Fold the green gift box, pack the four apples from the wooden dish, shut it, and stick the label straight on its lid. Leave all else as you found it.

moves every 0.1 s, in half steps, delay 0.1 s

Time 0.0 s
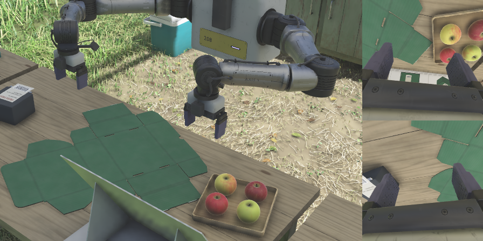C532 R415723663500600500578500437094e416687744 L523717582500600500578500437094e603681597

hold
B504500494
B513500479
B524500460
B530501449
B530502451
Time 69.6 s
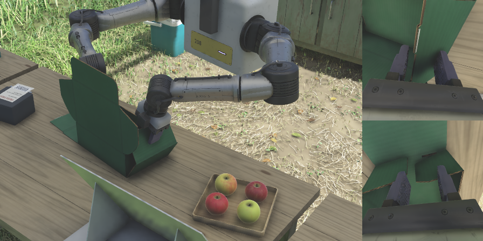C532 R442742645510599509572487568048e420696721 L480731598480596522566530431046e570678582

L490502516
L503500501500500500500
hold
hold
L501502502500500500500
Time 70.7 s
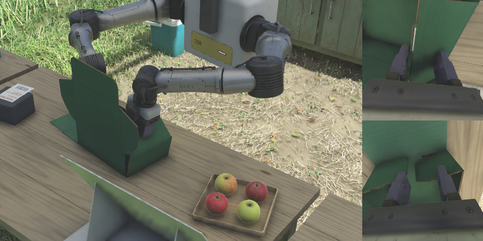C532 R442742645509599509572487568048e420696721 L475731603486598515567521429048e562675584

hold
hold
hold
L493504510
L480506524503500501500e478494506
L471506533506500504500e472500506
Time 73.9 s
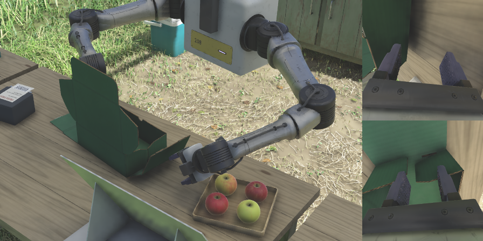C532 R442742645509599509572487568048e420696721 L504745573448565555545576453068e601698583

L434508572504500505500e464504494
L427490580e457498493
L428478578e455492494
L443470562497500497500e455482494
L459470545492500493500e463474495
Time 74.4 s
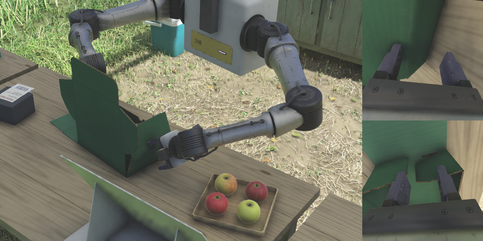C532 R442742645509599509572487568048e420696721 L487743591446562557543578455068e592698581

L468476537484500485500e465462496
L471486533476500478500
L472494531472500473500
L477502526471500471500
L481506522471500471500
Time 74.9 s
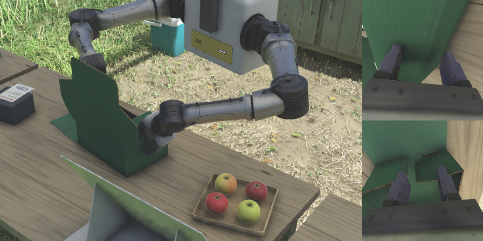C532 R442742645509599509572487568048e420696721 L479739599458580544555561443068e580689581

L486510517469500472500
L491514513469500472500e440452513
L495520509470500470496
L498524505470500470500
L501524502472500473500
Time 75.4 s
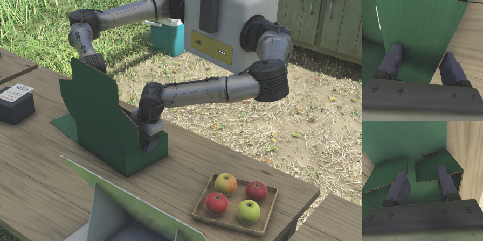C532 R442742645510599509572487568048e420696721 L476742602480596520566528431068e565677583

L503518501483500482500
L503510501
L503504501499500498500
L503504501
hold
hold
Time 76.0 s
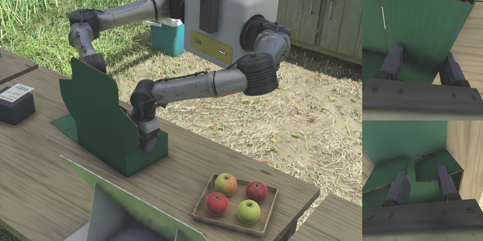C532 R442742645510599509572487568049e420696721 L476744602490599510569514429064e558674585

L504526500489500490493
L505548497479502479484
L506556495475502474500
L511548490476500476472
L517528485477500480500e466490516
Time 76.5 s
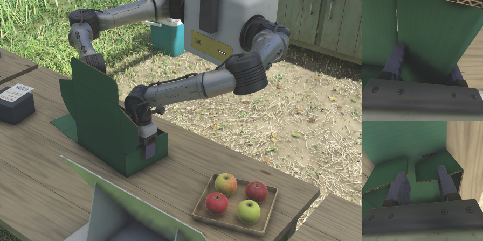C532 R442742645510599509572487568049e420696721 L477752601503600497569495427055e550675588

L518514487483500483475
L513506494490500489500
L508504498496500495490
L503502503499502498490
L502502504500500500490
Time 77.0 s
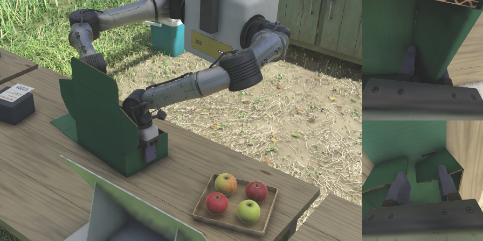C532 R442742645510599509572487568049e420696721 L480754597513598486568481429021e546673590

L501502506500500500490
L501502506499500498491
L500504504498502496492
L500504504498502496492
L501502506504500505492
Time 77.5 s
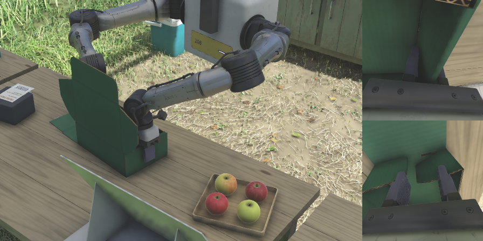C532 R442742645510599509572487568049e420696721 L480754597511599488568484429016e548673589

L499500507515500513500
L501502506518500516493
L503502503517500517500
L504500500509500509500
L502496499504502505500
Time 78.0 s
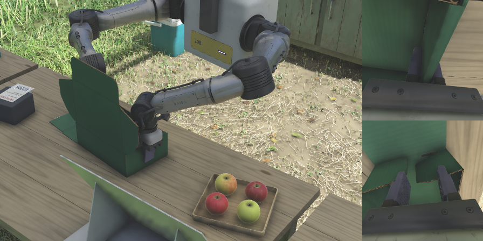C532 R442742645510599509572487568049e420696721 L480754598498600502569503428010e555677586

L502496499503502503497
L502496499503502503497
L502498499503502503504
L503510501500500500500
L503522503497500497511e486500504
L506530499491500491500
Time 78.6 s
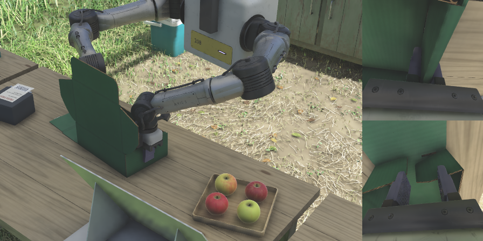C532 R442742645510599509572487568049e420696721 L480754598499600501569501428009e555677586

L511532495487500486508
L513532494483500483500
L513530494483500483500
L513532494487500486500
L511530495492500493500
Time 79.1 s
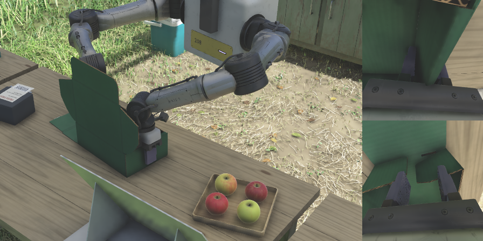C532 R442742645510599509572487568049e420696721 L481755597508599492569488428024e550674588

L508518498501498502500
L503506503510498508484
L503496505513500514500
L501490506513500514500
L502492504
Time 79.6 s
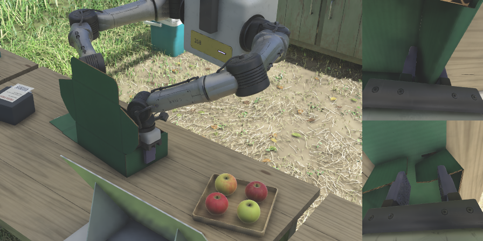C532 R442742645510599509572487568049e420696721 L480755598504600496569495428021e552675587

R501514502
R501500502 L501498502
R499482503499500503500 L501502502
R489466505490498511500
R479458507480498518500
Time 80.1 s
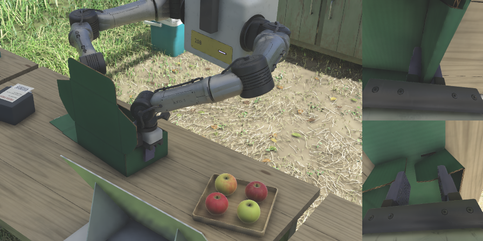C532 R442741645509599509572487568049e420695721 L480754598500600500570499428009e554676586

R484472508484498514500
hold
hold
hold
hold
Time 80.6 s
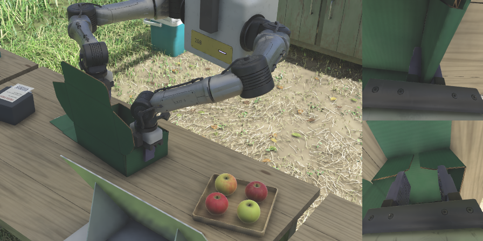C532 R439735647500600500572500570049e418692726 L480754599500600500569500428009e554676586

hold
R498502501
R496502502
L497502499
hold
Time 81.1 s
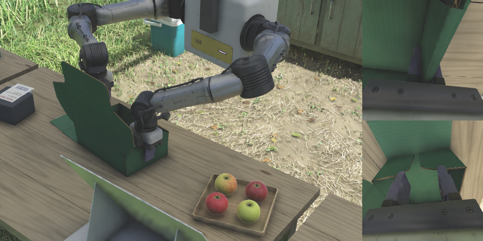C532 R439735647500600500572500570049e418692726 L480754598500600500569500428009e554676586

hold
L500500500
R500502500500500500521
hold
hold
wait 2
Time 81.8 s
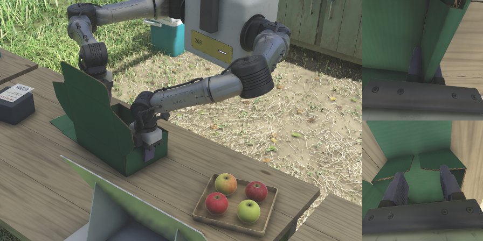C532 R439736647500600500572500570061e418692726 L480754598500600500569500428009e554676586

hold
R497506493
R491516480
R491526476500502500500
R495532485e506510489
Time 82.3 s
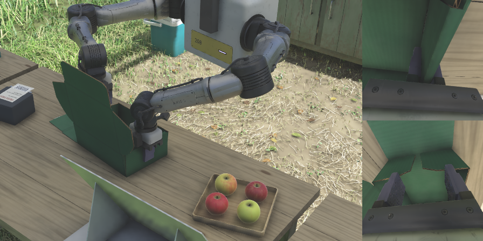C532 R438737645501600500572500570070e418693725 L480754599500600500569500428009e554676586

R498530496501500502492
R499520503
R499524503500500500492
R501524502500500500492
R501522502502500499492
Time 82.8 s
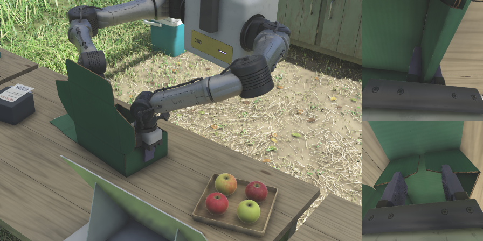C532 R437741643500600499572501569060e419694723 L480754598500600500569500428009e554676586

hold
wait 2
L501510502
L501518502
L501528502
L501534502
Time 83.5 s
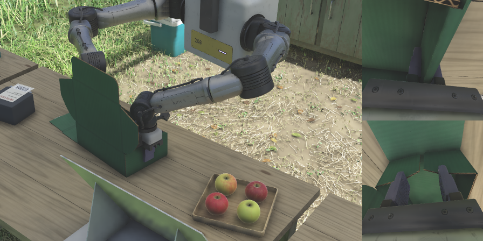C532 R437742643499600500572501569052e419694723 L480754598500600500569500428009e554676586

L503534501
L503532501502500499500
hold
hold
R500516504500500500495 L504530500497500495507
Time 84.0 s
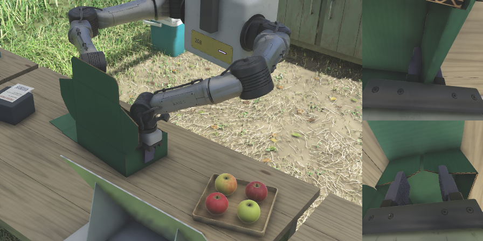C532 R437742643499600500572501569052e419694723 L480755598500600500569500428009e554677586

L507530497491500491516e479500507
L508530494487500486500
L511532490483500483522
L513532490483500482500
R497516503500500500500 L513530490483500482514
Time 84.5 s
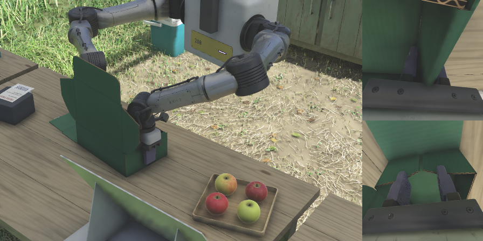C532 R437742643500600500572500569047e419695723 L481756597507600493569490428024e551675587

L512530492483500483500
L512532492484500485500
hold
hold
hold
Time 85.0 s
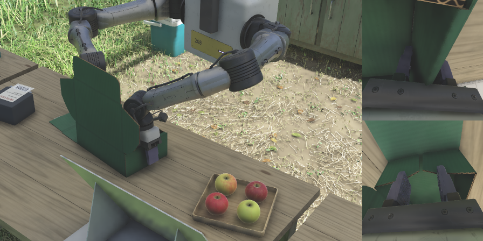C532 R437742643501600500572500569047e419695723 L482755596515598484567478429034e547673590

L509538496494498492509
L511542495490498487515e478524506
L512544492487498486500e477526506
L512548492487500486500
L511552495
R500500504500500500500 L500502504500500500500
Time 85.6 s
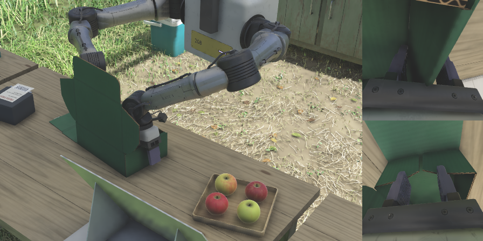C532 R437742643501600500572500569047e419695723 L482755595519596479566472431049e545673590

L500502504
L501504502
hold
hold
hold
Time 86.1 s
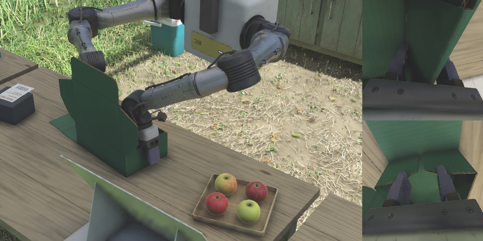C532 R437741643501600500572499569047e419695723 L482754596518596479566472430049e545674590

R500514500 L504512500497500499481
R499520498 L506520499
R499522498501500502500 L508528498
L510532498
L511532495
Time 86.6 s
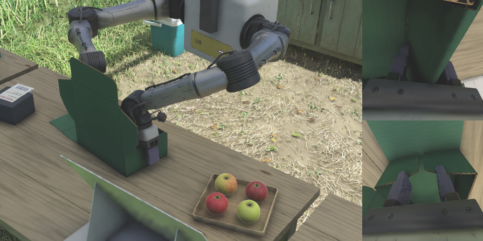C532 R437742643499600500572501569045e419695723 L481755596517596480566474430042e545674590

hold
hold
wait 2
L519526489
L518520487
L518516487
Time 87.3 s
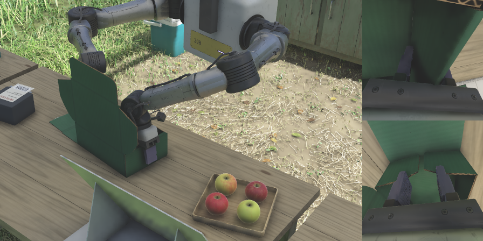C532 R437742643499600499572501569045e419695723 L481755597517597481566475430032e545674590

L519514489
L517514490
hold
hold
hold
L515514493497500497500
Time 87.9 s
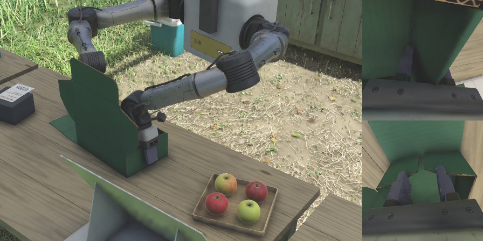C532 R436742643499600499572501569045e419695723 L481755596519596480566473430031e545674590

L515516493494500496500
L515516493493500494500
L516516492493502494500
L516514492493502494500
L516514492493500494500
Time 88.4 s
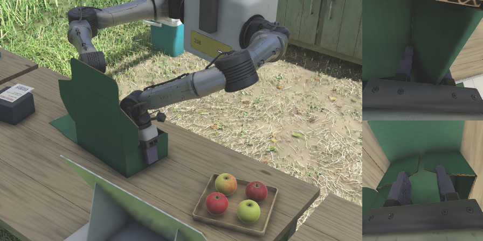C532 R436742643499600499572501569045e419695723 L482755596520595478566470431032e544674590

L516514492493500494500
L515514491492500493500
hold
R505520502 L516514492493500494500
hold
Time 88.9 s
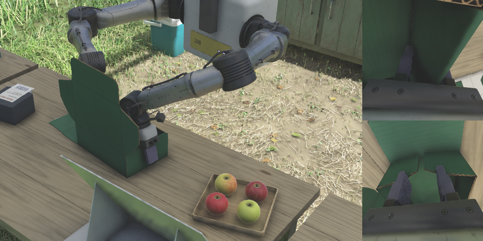C532 R436742643499600499572501569045e419695723 L482755595523594475565466432031e543674591

hold
L515520491
L515528491
L515534491
L515536491
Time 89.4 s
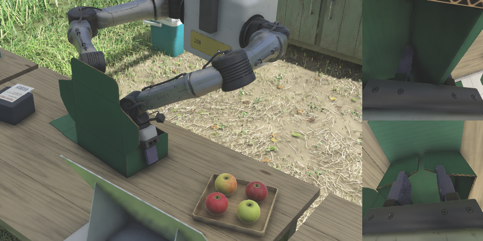C532 R436742643499600499572501569045e419695723 L482755595524594475565465432031e542674591

L517536490
hold
hold
L510516498504500505500
R505516502501502497500 L504502505515498513500
R505492502501510497500 L503494505520498519500
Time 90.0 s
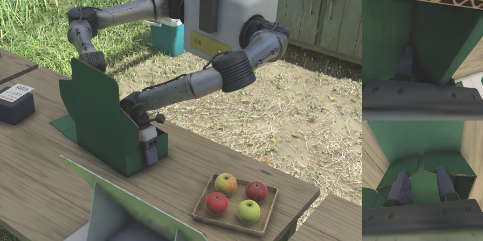C532 R436742643499600500572501569045e419695723 L482756596522595476565468432030e543675591

R504468505501520497500 L502492504524500524477
R496466515501530497500 L498492505525500526500
R482482528501536497500 L492494506523500525500
R476496538501538497500 L492498506514500516500
R478500539499538498500
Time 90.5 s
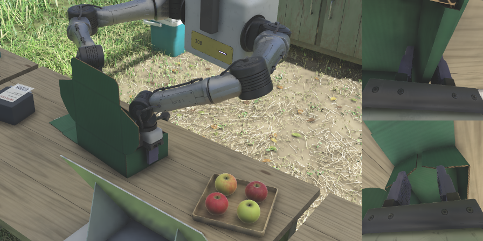C532 R436737646501600500584499554047e418693726 L481754597503600496570495428030e554678586

R480502538499536498500e485494540
R479504536500536496500e487500539
R477504535500538496500e488502541
R478508532501538497497 L500504500
R477512531501536497500 L500504500500500500497
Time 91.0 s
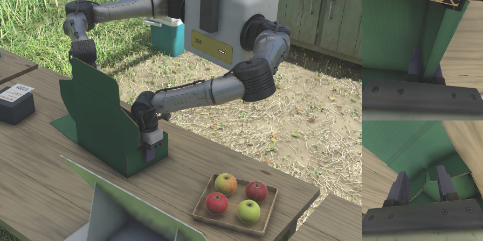C532 R430737655504600499597497524047e414693736 L481754597500600499570499428009e556678585

R475514527501536497500
R474516525499538498500
R475516523499538498500
R475520523498536496500
R473522522500536496500
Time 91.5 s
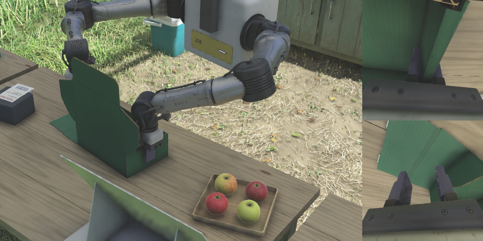C532 R424740662505600498599495490044e412695745 L481754597500600499570499428009e556678585

R472526520501538497500
R473526517501538497500
R473528517499538498500
R470528516499536498500e498506519
R470528516499536498500
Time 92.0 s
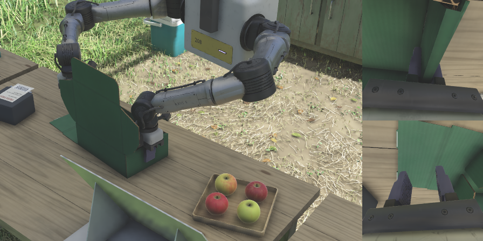C532 R417746667507600496590492458044e412699751 L481754597500600499570499428009e556678585

R470528516501536497500
R475524514501532497500
R479522512499528498500
R485516509499522498500
R490510507499514498500
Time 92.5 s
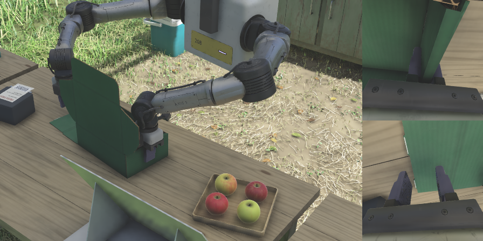C532 R410753671507600493574490433044e412701755 L481754597500600499570499428009e556679585

R495506503500506500500
hold
hold
R502500499
hold
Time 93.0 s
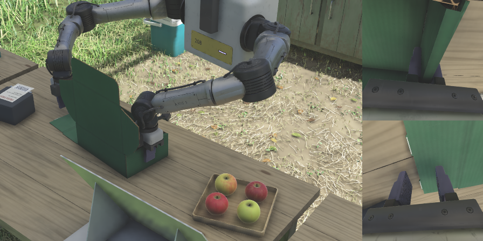C532 R408754672507599493569490429044e412702756 L481754597500600499570499428009e556679585

hold
R502498499
hold
hold
hold
R506520499499502498500
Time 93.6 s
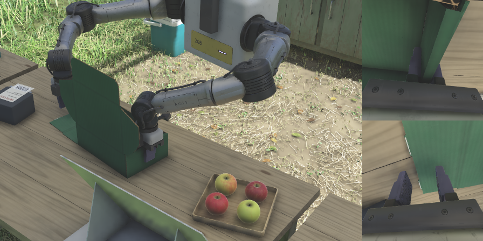C532 R409754671507599493570490429044e412702756 L481754597500600499570499428009e556679585

R510540498
R510542498
R506528495
R512514488
R518506481
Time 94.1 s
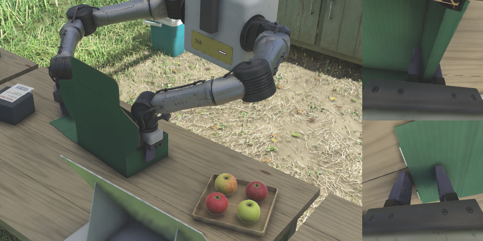C532 R410761671508599492569489428044e412706755 L481754597500600499570499428009e556679585

R519496480497498497500
R517482483493498494500
R517464485491498491500
R517450485491500491500 L496504506500500500504
R521444479491500491500e497474493
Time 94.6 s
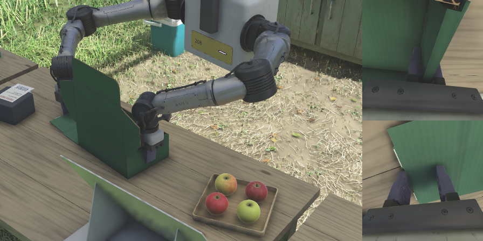C532 R412758669509599491569487428046e412705754 L481754596500600499570499428009e557679585

R524452476492500493500e498478490
R508490494492498493500
R489530514490498492500
R480554523490500492500
R483550521491500491500 L497504508
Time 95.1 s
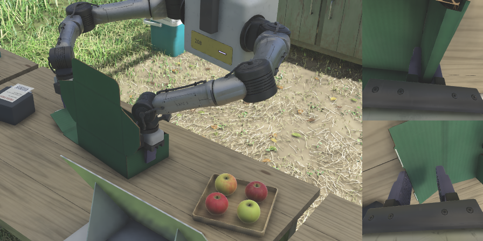C532 R413752668514598486568480430044e412703756 L481754596500600499570499428009e556679585

R492536510492500493500
R498518501493500494500
R507504492492500493500
R514494487489500490487
R514478487484500485500
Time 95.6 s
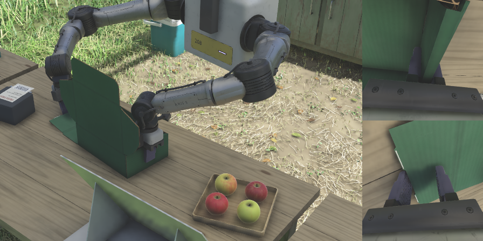C532 R411759669520596479566471431044e413708760 L481754597500600499570499428009e556679585

R516460486481500482473
R520450482480500481500
R526456475481500482466
R527478472484500485500
R529498473488500488500
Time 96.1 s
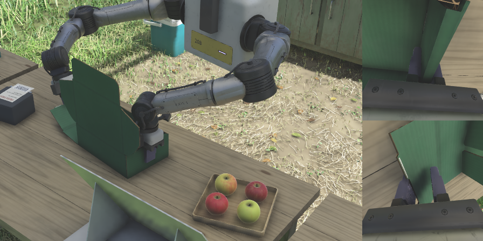C532 R415750666533588466561453437024e413709763 L481754597500600499570499428009e556679585

R525498477494500492500e501504488
R518482483e499490487
R520450477503500503500e495472476
R530426469509500509500e494458459
R544420453514500516500e496446434
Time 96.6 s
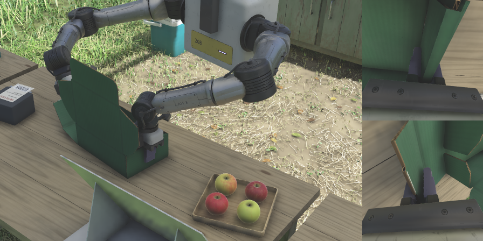C532 R420745660537585462559447439008e413708759 L481754597500600499570499428009e556679585

R556430441519500518505
R565450435523500520500
R563466436524500522513
R541478459521500521500
R511480490513502514523
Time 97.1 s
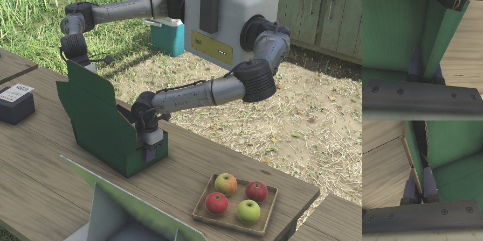C532 R434730646523595477566468432011e414695737 L481754597500600499570499429009e556679585

R470474531497502497500
R442470560481500482519
R426476578472500473500e476524619
R425492581471500471519e484528618
R426516578472500473500
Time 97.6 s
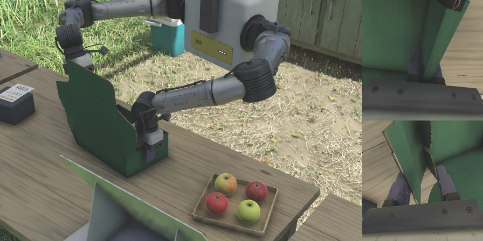C532 R427724653527592472564461433048e412694747 L481754597500600499570499428009e556679585

R433538573472500473511
R445562567472500473500
R459574559475500474500
R485580538479500479500
R503572516483500483500
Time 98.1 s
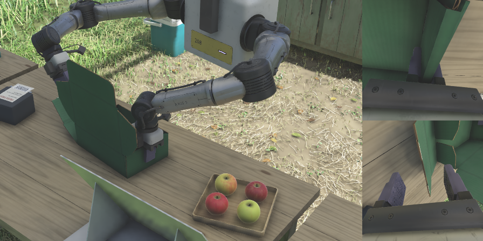C532 R411734672547574452551433447068e413707772 L481754597500600499570499428009e556678585

R510546502489500490500
R506518499
hold
hold
R498494514
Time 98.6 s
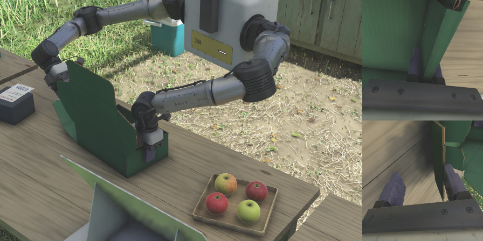C532 R411744674553565445545424453068e415714776 L481754597500600499570499428009e556678585

R491490528e499484522
R493506532
R499524522
R503524512
hold
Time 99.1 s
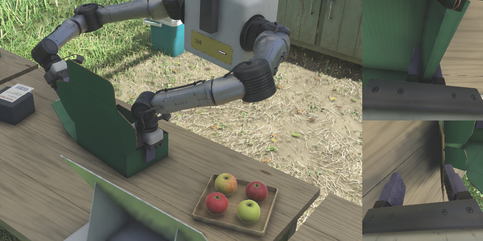C532 R410745679552565445545424453068e416713780 L481754597500600499570499428009e556679585

hold
hold
hold
R501518502504500505500
R503532501508500507500
R512532488508500507500
